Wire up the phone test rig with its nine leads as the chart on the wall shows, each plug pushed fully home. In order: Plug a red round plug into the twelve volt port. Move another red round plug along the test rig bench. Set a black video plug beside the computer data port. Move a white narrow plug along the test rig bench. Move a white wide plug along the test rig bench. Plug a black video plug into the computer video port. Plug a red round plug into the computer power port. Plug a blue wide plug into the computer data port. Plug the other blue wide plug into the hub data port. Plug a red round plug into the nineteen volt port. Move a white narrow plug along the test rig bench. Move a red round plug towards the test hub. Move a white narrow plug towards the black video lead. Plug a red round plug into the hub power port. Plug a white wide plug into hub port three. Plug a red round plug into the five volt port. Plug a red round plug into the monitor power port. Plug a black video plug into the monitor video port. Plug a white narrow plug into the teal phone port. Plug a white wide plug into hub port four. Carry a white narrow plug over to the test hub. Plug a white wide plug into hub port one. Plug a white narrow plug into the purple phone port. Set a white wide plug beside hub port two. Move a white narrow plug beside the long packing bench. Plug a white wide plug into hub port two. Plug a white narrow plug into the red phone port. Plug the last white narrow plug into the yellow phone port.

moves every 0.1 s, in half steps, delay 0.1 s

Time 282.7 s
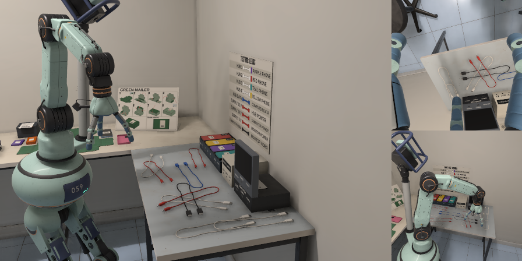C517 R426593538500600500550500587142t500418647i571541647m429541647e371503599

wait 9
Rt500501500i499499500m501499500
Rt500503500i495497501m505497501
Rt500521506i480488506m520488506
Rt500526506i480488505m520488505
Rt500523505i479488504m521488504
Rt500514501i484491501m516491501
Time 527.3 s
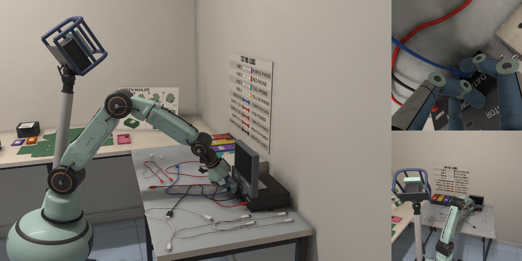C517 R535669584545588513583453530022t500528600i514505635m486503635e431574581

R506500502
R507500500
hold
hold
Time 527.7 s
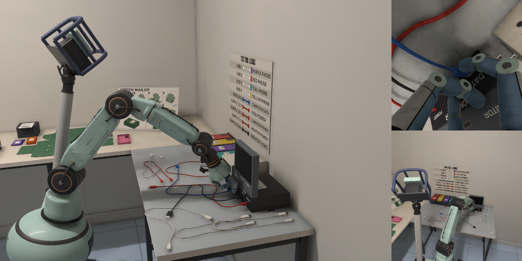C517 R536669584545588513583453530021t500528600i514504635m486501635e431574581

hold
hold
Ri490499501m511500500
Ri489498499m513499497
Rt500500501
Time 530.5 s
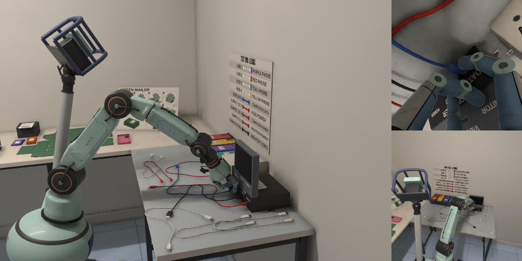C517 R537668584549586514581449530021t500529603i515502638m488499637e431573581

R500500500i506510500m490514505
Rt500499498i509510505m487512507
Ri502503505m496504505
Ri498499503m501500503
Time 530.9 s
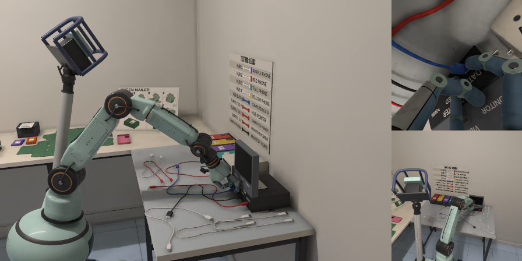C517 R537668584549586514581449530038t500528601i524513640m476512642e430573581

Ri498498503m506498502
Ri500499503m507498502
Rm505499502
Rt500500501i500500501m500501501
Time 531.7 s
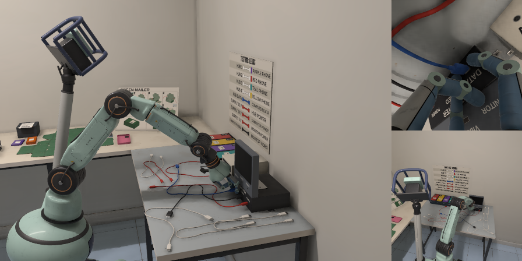C517 R537668584549586514581449530035t500529603i522512646m480511646e430573581

R487498498501506506500m495503501
R478496496500510510500m498501501
R471494496501512513500m501499500
R475496497501508513500
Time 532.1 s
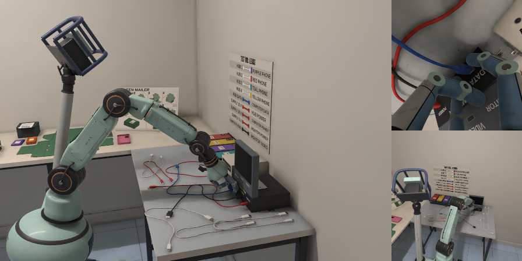C517 R533667584545589511585454524038t500529603i522512646m476513647e428572582

R484498498501506508500m502499500
R494500498
hold
hold
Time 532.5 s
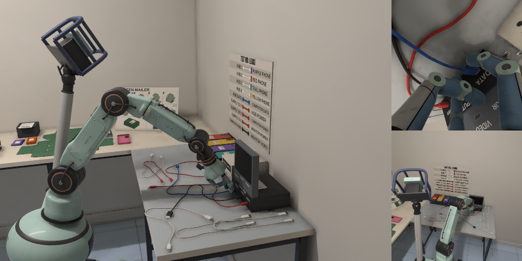C517 R531667583542590511588457522037t500529603i522512646m478512647e428571582

R500500500
Ri492496501m508495500
Rm509495500
Ri491496501m510495500
Ri489494498m511494498
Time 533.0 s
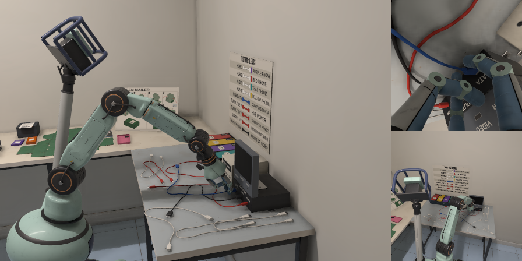C517 R530667583542590511588457522025t500529603i515508647m486508647e428571582

Ri489494497m510494497
hold
hold
hold
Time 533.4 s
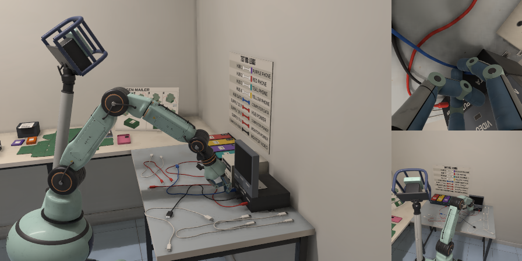C517 R531667583542590511588457522015t500529603i508504646m492504646e428571582

Rt500499499
Rt500499498
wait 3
Rt500500501
Rt500501502
R502500501
R504500501
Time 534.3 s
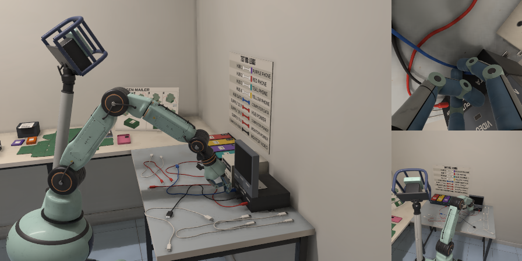C517 R531667583542590511588457522015t500529603i508504646m492504646e428571582

R507500500t500499498
R509500501
R510502503
R512502501
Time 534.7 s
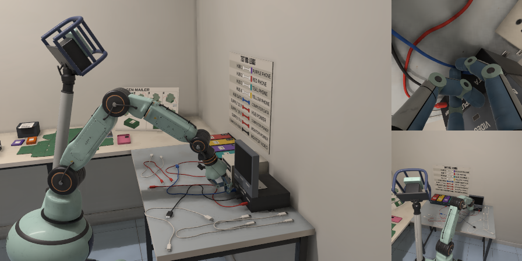C517 R532667584542590510588457522013t500528601i508501646m492501645e429572582

R512500501500500500500
R512498504t500500501
R514498505t500501501
R515500503t500501502
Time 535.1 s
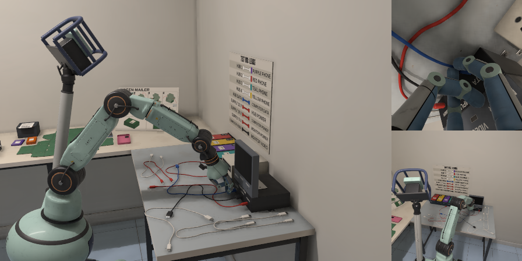C517 R534667584541591510588458522014t500528601i508497644m492497644e430573582

R515500503i493508499
R516498504i491511499
R516498504t500499498
R516500504i491511499m506509500
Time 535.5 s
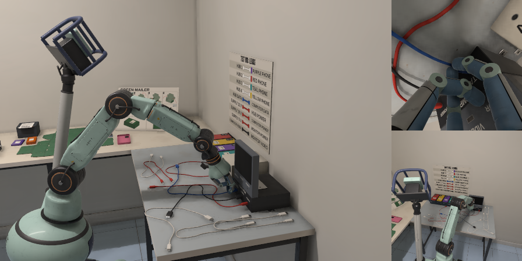C517 R535667584541591510588458522013t500528602i506496643m492496644e431574582

R501502498500500500500i493512500m508512499
Ri494513501m508512500
Ri494513501m509511499
Ri493512500m511510498
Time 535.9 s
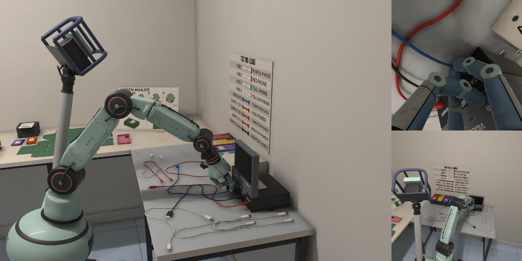C517 R534667584540591511588458522011t500528601i506500644m494500645e431574582

Rt500501501i492512500m512509497
hold
Rt500501502i508504500m492504500
Rt500500501
Rt500499499i508505500m492504500
Rt500499498i506508500m493506500
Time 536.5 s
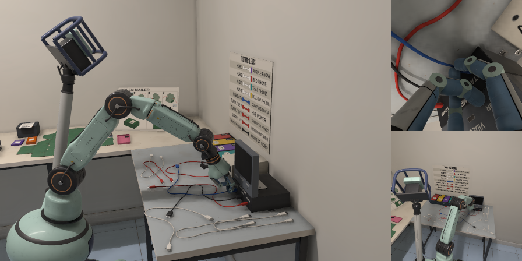C517 R535667584541591510588458522017t500528602i510500642m490500643e431574582

Ri506511501m493509500
Ri508516503m492510501
Ri511521507m494505503
Rt500500501i510519506m497500503
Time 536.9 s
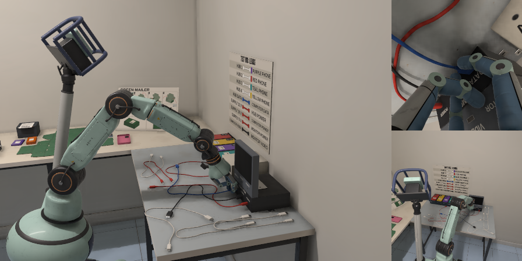C517 R535667584541591511588458522030t500528600i517510643m481510644e431574582

Rt500501501i504501503m501498502
Rt500501502i498492500m502499501
Ri495490499
Ri495494499m501501500
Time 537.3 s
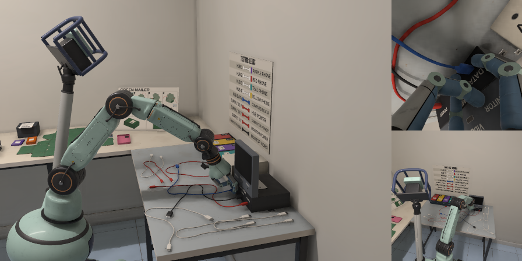C517 R535667584541591510588458522035t500528602i522515648m481509646e431574582

Rm501501500
R497488500t500479518i503501488m496504488
R491466499t500452528
R476452513500492500500t500454525i503501489m497502489
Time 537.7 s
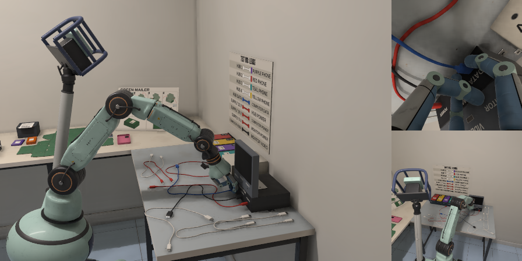C517 R535665584541591510588458522025t500517614i519511641m481511640e429572582

R453452545499476502500t500474509
R435464574497460505500t500487504
R431482589498452506500t500495501i500500499
R432498594497446508500t500495502
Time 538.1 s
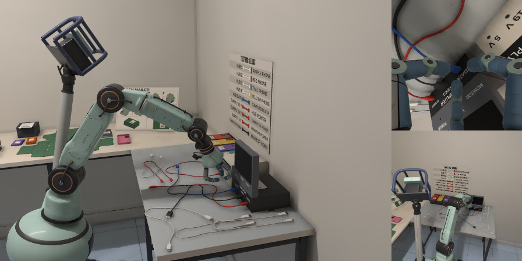C517 R524656595537591517582460541031t500479632i521512633m479512633e420566584

R434504595495442507500
R436504592495442507500
R436504592495440507500
R436504592495440507500
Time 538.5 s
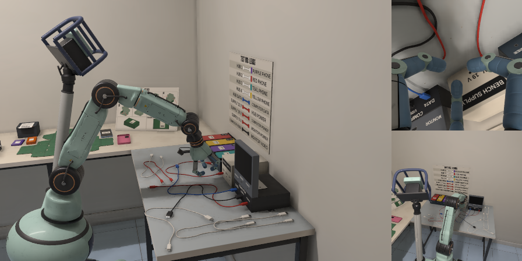C517 R509657616523594526559465573033t500475633i521512633m479512633e416564588

R436504592494440505500
R435504594492440504500
R434504595492442504500
R433504597495446504500
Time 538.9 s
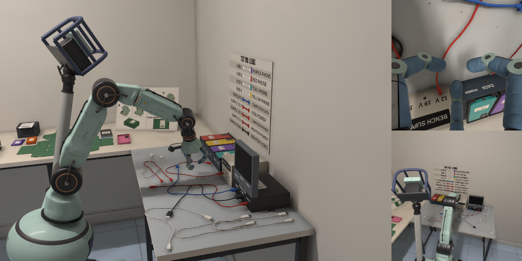C517 R495658636508596527523472593033t500475633i521512633m479512633e415564593

R433504597496450502500
R441504586496460502500
R455504563497472500500
R473502537500484500500
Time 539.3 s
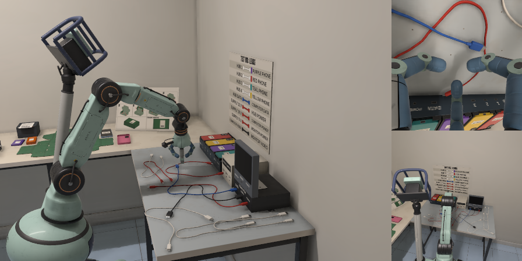C517 R481659655498597524491476597033t500475633i521512633m479512633e415565598

R490500515
hold
R500500500500500500500
R500500500
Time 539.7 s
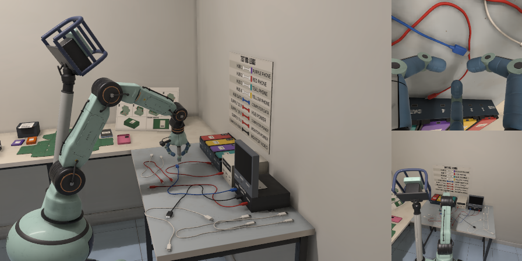C517 R479659658497597524486476596033t500475633i521512633m479512633e414565599

hold
Rt500512503
Rt500510505
Rt500517497
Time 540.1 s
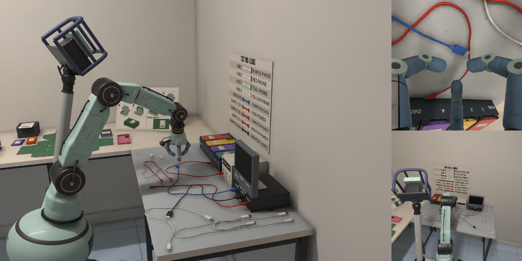C517 R479659658497597524486476596029t500481635i521512633m479512633e414565599

Rt500520489
Rt500520488
Rt500518487
Rt500517485
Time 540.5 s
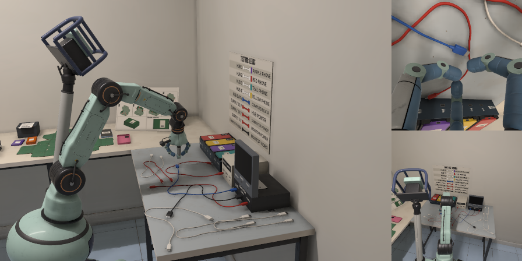C517 R479659658497597524486476596019t500504625i521512633m479512633e414565599

Rt500515484
Rt500514484
Rt500510487
hold
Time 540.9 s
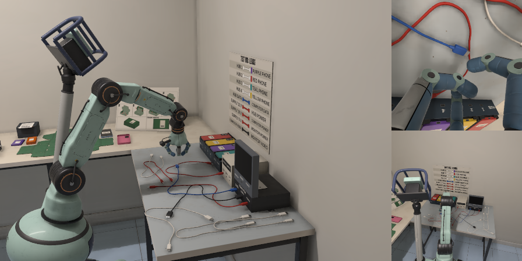C517 R479659658497597524486476596032t500524606i521512633m479512633e414565599

hold
R500510500t500501500
R499522502
R498534503500498500500t500500501
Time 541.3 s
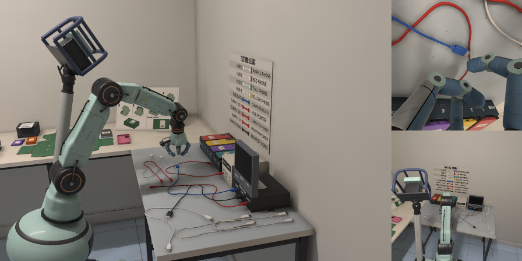C517 R479660658497597524486476596035t500528601i521512633m479512633e415566599

R494544505t500500502
R495550504500498503500
R496548502
R499538502
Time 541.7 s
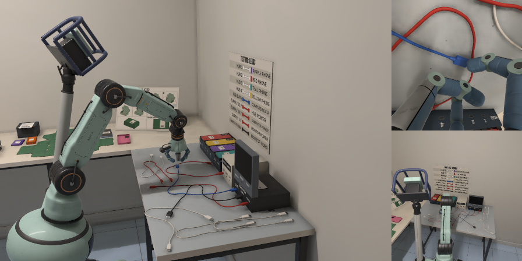C517 R478670659496597524485476596035t500528603i521512633m479512633e419568601

R497524500
R500514500
R500510500
hold
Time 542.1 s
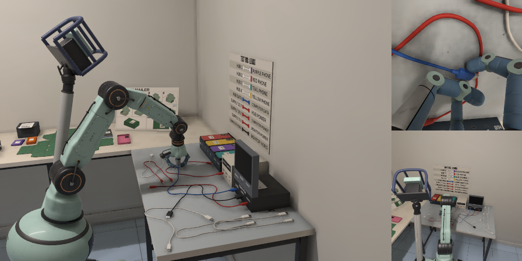C517 R478675659496597524485475596035t500528603i521512633m479512632e420569602

hold
hold
R500502497
R498498496
R498498496
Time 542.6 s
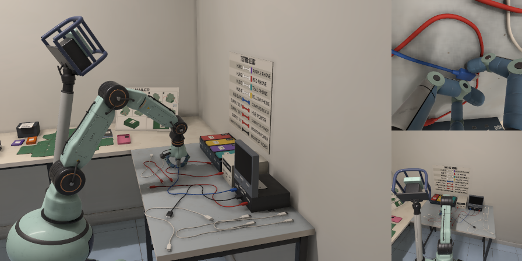C517 R478675659496597524485475596035t500528603i521512632m479513632e419569602

hold
hold
hold
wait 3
R499500502
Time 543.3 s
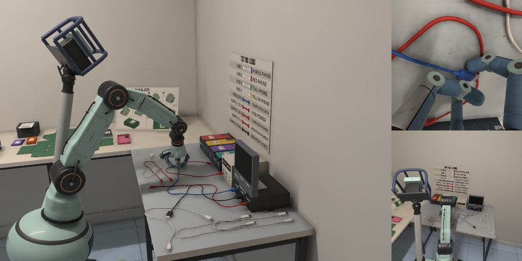C517 R478675659496597524485476596035t500528603i521512633m479512633e419569602

hold
hold
hold
Ri493496502m507496502
Ri492495501m508495501
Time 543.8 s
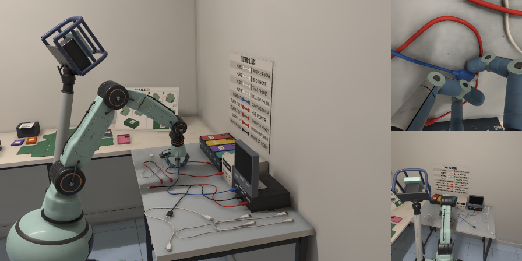C517 R477675659496597524485475596034t500528603i520511633m480512633e419569602

R498500499i492495500m507496502
R498502499498500499500i491495498m508495500
Ri491495497m508495499
Ri490496496m508495498
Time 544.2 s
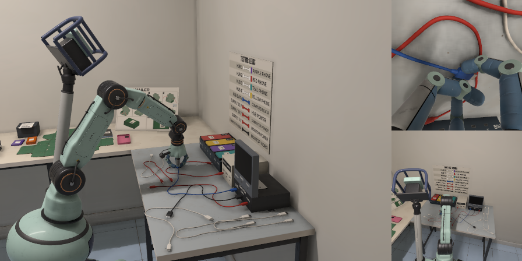C517 R477674659497597524485476596024t500528603i514506635m486508635e419569602

Rt500500499i490497496m508496498
Rt500500498
hold
hold
R500496500
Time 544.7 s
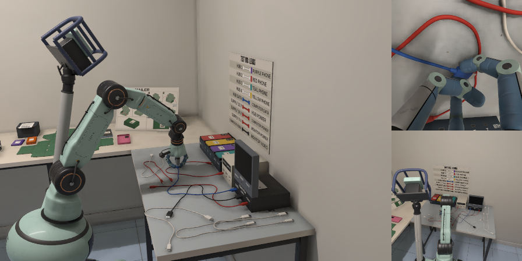C517 R477674659497597524485476596023t500528601i514506636m486507636e419568602

R500482500t500500501
R499468502
R499462502t500500501m508500497
R500466500
